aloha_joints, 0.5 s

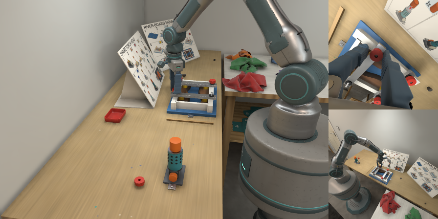R joints 37 34 104 -1 42 121, 460 -327 80, -1 0 -100, 38 -92 0, 38. Torso joints 165. Base. Camera 355 831 598, 12 -87 -48, -99 -13 0
[0.647, 0.597, 1.820, -0.010, 0.729, 2.112, 0.42, 0.165, 0.000, 0.000, 0.000]

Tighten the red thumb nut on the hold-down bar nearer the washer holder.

[0.614, 0.595, 1.823, -0.005, 0.728, 0.955, 0.42, 0.165, 0.000, 0.000, 0.000]
